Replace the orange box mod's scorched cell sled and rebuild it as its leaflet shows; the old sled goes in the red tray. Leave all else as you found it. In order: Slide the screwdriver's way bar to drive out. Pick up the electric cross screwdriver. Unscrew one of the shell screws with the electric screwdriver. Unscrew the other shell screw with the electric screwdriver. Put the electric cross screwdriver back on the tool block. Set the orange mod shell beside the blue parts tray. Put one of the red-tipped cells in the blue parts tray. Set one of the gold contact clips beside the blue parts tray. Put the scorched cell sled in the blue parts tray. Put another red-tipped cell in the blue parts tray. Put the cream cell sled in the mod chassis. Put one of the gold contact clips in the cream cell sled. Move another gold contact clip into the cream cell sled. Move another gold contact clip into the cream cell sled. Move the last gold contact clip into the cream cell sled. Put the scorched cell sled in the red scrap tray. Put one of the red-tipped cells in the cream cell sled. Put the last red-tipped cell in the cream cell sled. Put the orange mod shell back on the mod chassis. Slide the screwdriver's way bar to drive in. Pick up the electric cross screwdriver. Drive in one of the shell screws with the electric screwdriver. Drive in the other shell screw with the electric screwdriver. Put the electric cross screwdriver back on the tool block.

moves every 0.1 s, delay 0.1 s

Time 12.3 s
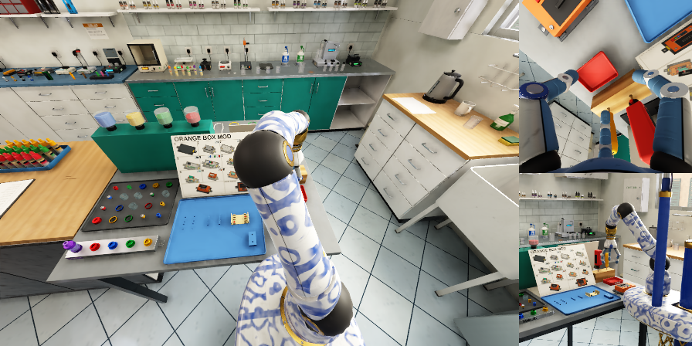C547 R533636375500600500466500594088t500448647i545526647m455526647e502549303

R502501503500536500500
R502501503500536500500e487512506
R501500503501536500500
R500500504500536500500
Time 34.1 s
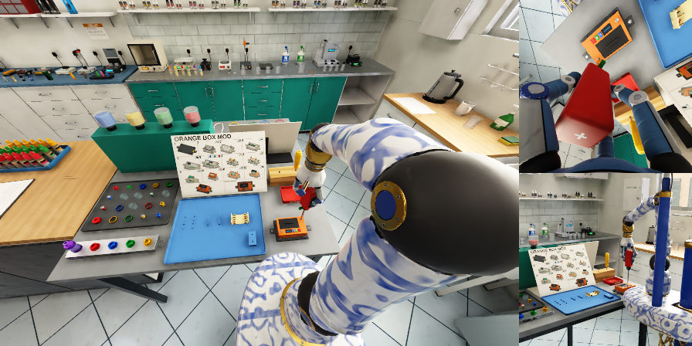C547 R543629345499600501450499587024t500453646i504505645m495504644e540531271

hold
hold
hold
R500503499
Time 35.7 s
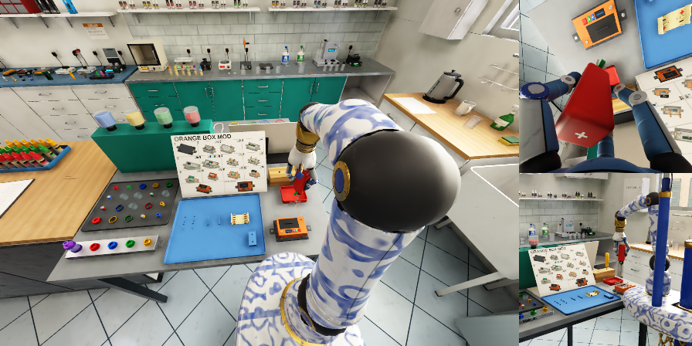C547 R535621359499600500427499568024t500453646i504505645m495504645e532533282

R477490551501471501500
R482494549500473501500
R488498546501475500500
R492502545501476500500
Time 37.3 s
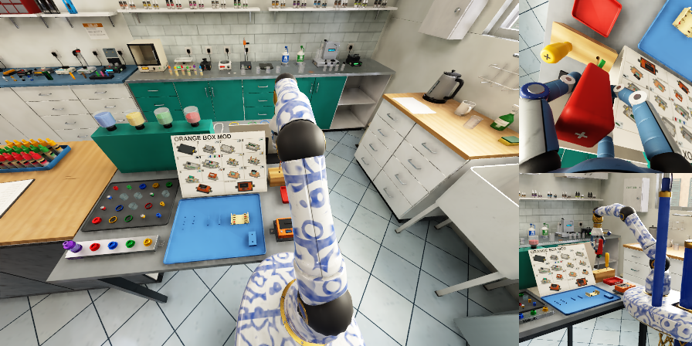C547 R523619402498600500400498494024t500453646i504505645m495504645e522554320

R501509501
R500508500
R500508499e495500499
R500510499
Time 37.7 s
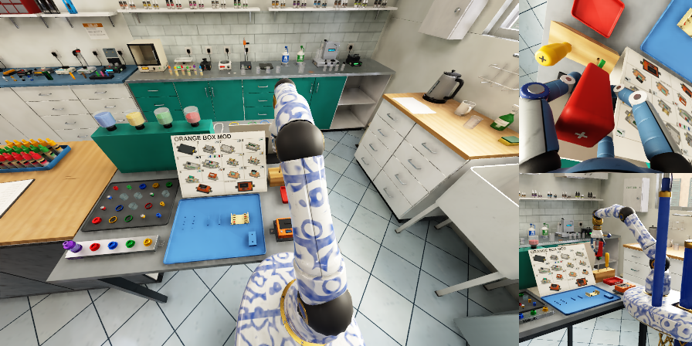C547 R523624402499600500400499494024t500453646i504505645m495504645e521554321

R499516500
R500521500
R500523500
R500522499
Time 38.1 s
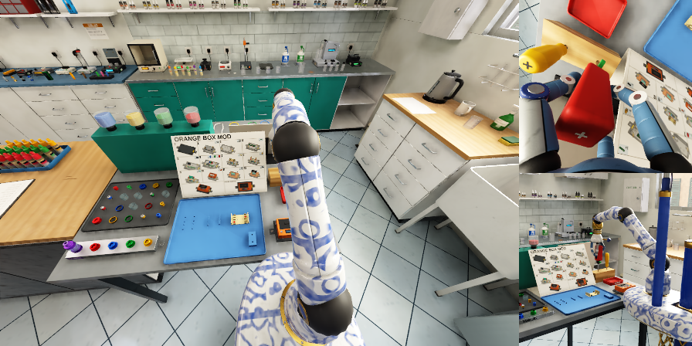C547 R523631402499600500400499493024t500453646i504505645m495504645e520555321

R500517500
R500510500
R501504499
hold
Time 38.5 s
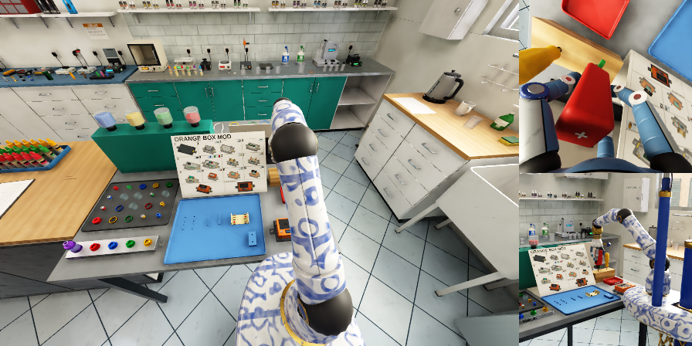C547 R523639402499600500400499494024t500453646i504505645m495504645e520557323

R500499500
hold
R500500500t500534490i467479466m533480468
R500499499t500512498i487492491m513492491
R500499498t500499500i500500501m500500501
Rt500499500i501500500m499501500
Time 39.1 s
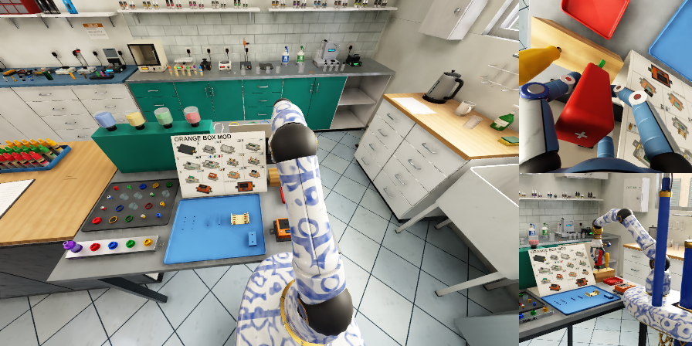C547 R523639402499600500400499494025t500452646i505505646m495505645e520557323

R501500499t500499500i501500499m499501500
R501500499t500499500i501501499m499501499
R500500498t500496500i506503499m494503500
Rt500489500i516508500m483509501
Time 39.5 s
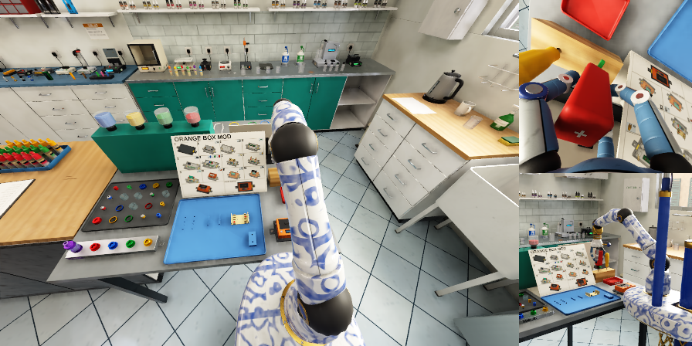C547 R523639401499600500400499494030t500450646i507507646m493506645e520556322

R500499497t500485500i525512500m474514501
R500499487t500483500i531516501m468517501
R500499475t500485501i530516501m471516501
R499497463t500483500i526514500m476513500
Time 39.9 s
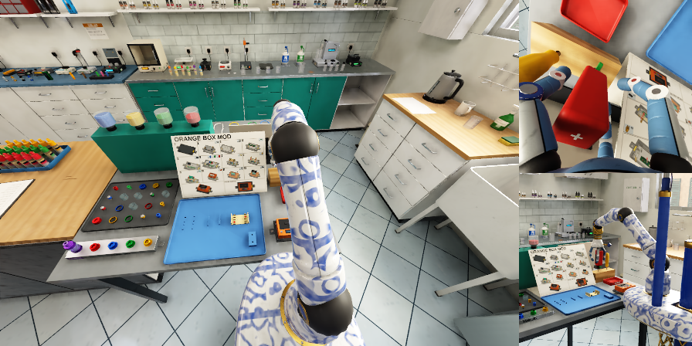C547 R523639397499600500400499494083t500432646i533520647m465521647e520552317

R499497455t500488500i521512499m480511499
R500498452500501500500i514508499m487507499
R501499453500503500500t500498500e505478462
R503502458499510500500
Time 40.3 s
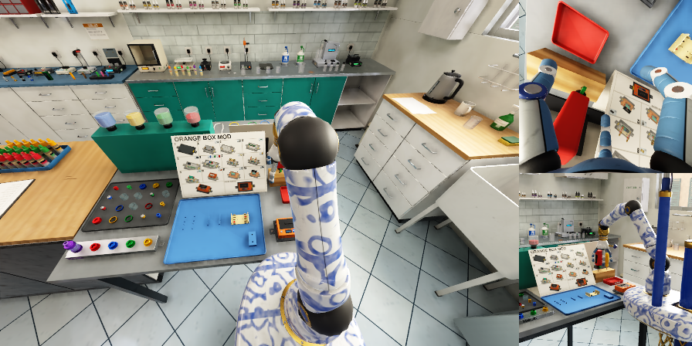C547 R523638378499600501400499495128t500418646i558534647m442534647e522541301

R505505465499519500500t500501500
R507509471499526500500t500502500
R509511475499530500500t500503500
R509511477499531500500t500503500
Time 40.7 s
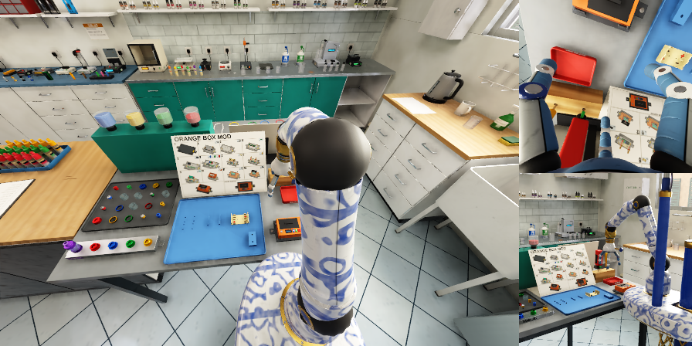C547 R525641363499600501403498526130t500419646i560535647m441534647e525536292

R509511478499531500500t500504500
R509511477499531500500t500504500
R509512477499532500500t500504500
R510512477499532500500t500504500
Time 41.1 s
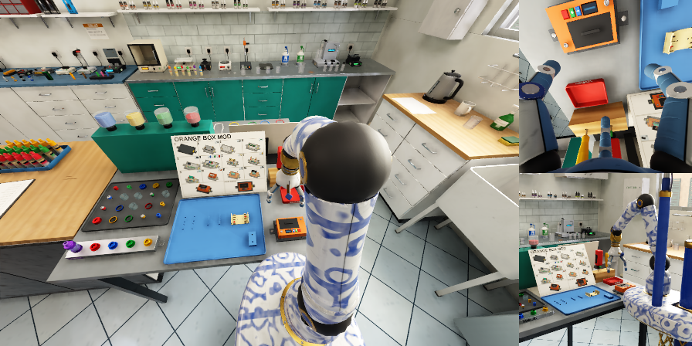C547 R528645354499600501422499563127t500423647i560535647m441534647e526535288

R510512478499531500500t500504500
R509512479500530500500t500504500
R508513480500527500500t500504500
R507515483499522500500
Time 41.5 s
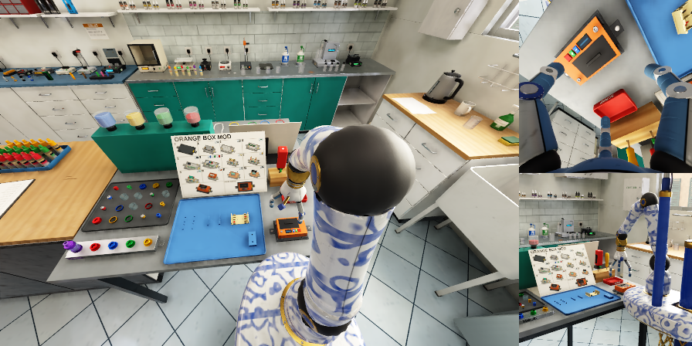C547 R533651344500600501460499592123t500428647i560535647m441534647e529534284

R506517487499518500500
R504520491500513500500
R502521495500508500500e486506515
R501522498
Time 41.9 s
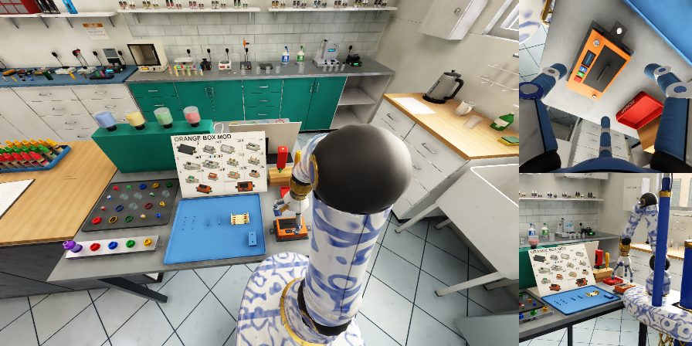C547 R535659338500600501487499599122t500431647i560535647m441534647e528534285

R500522499
R500519500
R500515500
R500509500
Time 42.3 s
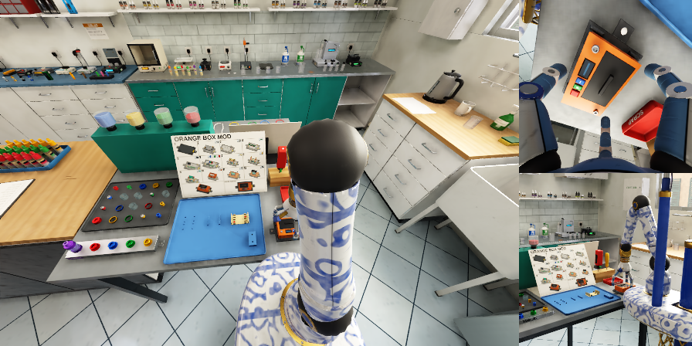C547 R535669338500600500490500600122t500431647i560535647m441534647e522538295

hold
hold
hold
hold
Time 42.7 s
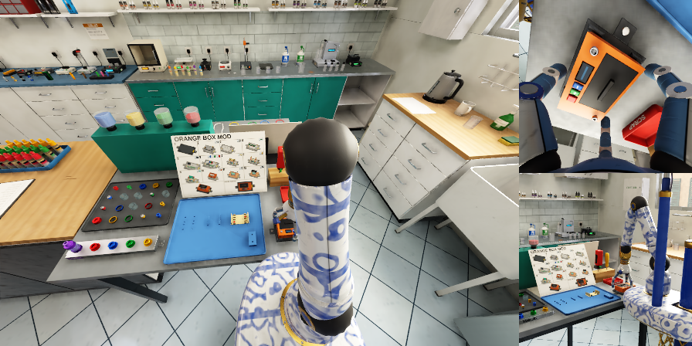C547 R535670338500600500490500599122t500431647i560535647m441534647e522539296

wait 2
Rt500504500i496497500m504497500
hold
Ri496497500m505498500
Rt500502500i495497500m505498500
Rt500502500i495497500m505498500
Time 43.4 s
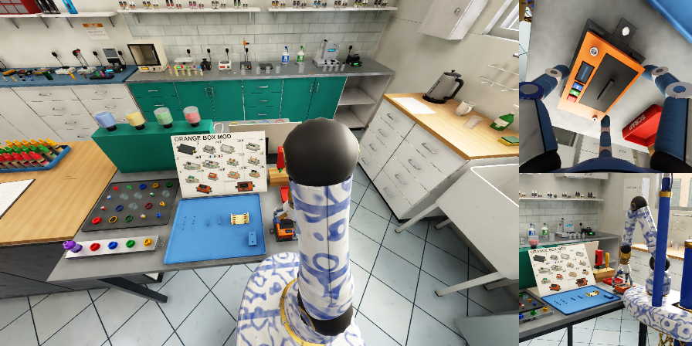C547 R535670338500600500490500599111t500435647i555531646m446532646e522539296

Rt500503500i495497500m505497500
Rt500503500i495497500m505497500
Rt500504500i495497500m505497500
Rt500504500i495497500m505497500
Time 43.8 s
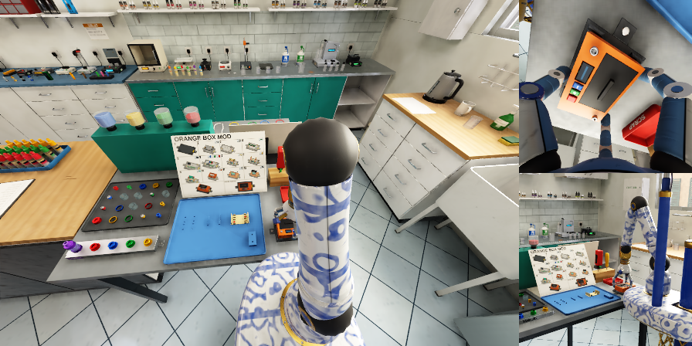C547 R535670338500600500490500599100t500438647i549528646m452528646e522539296

Rt500504500i495498500m504497500
Rt500499500i495497500m505497500
Rm500499500
Ri496497500m499500500
Ri496497500
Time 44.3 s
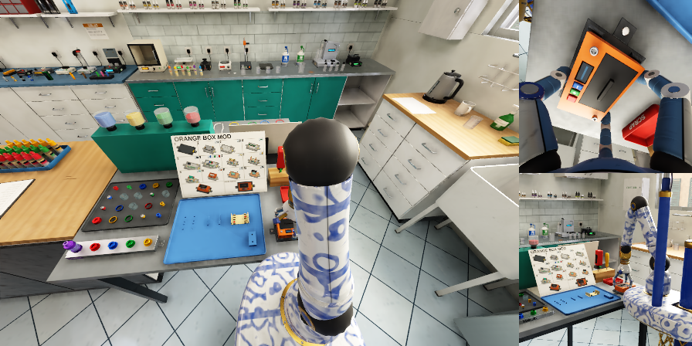C547 R535670338500600500490500599095t500438646i544526646m454527646e522539296

Ri496497500
Ri496497500
hold
Ri496497500
Ri496496500
hold
hold
Ri496496500
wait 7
Rt500509500m505497500
Rt500514500i490492498m512493499
Rt500519499i483488496m518490498
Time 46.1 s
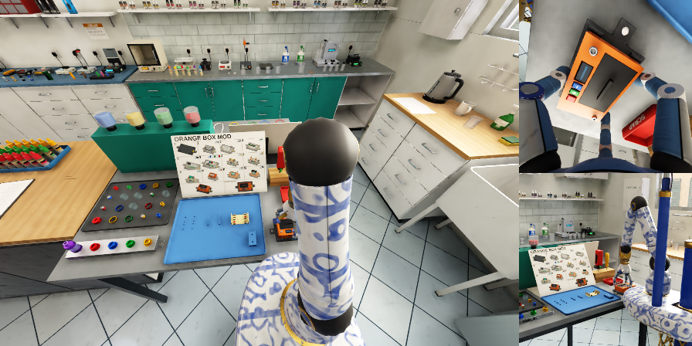C547 R535670338500600500490500600092t500438646i540525647m454526646e522539296

Rt500519499i482486495m516490497
Rt500519499i487486496m510490498
Rt500518499i492486497m505489499
Rm503489499
